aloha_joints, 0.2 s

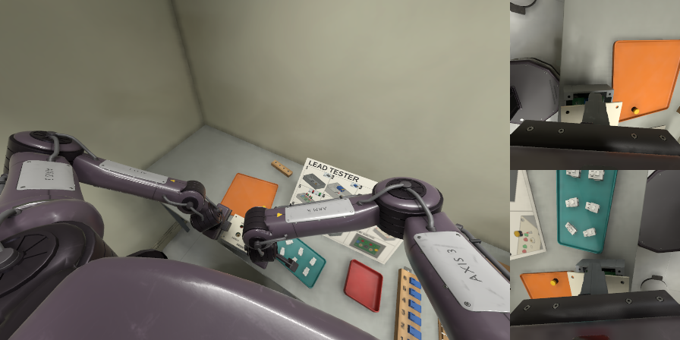R joints 76 -5 -115 102 -78 -34 118, 312 45 95, 29 -6 -96, -95 12 -29, 0. L joints 78 67 -123 129 -40 -43 38, 336 233 95, 30 -1 -95, 95 -12 30, 0. Torso joints 829. Base. Head 20 50. Camera 131 34 755, 59 22 -77, 34 -94 0
[1.355, 1.164, -2.150, 2.243, -0.703, -0.758, 0.660, 0.00, 1.324, -0.088, -2.014, 1.782, -1.370, -0.591, 2.066, 0.00, 0.829, 0.000, 0.000, 0.000, 0.352, 0.879]

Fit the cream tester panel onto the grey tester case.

[1.353, 1.155, -2.146, 2.255, -0.700, -0.755, 0.668, 0.00, 1.327, -0.079, -2.012, 1.800, -1.354, -0.606, 2.067, 0.00, 0.829, 0.012, 0.017, 0.013, 0.351, 0.879]
